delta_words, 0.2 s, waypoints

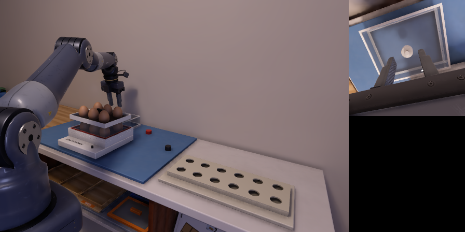R -284 294 1107, 9 99 14, 88 -1 -48, 46. Base. Camera 426, 2 29 96, 100 -6 0

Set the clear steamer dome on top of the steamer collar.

R down 9 away 1 tipaway 0 B500500500
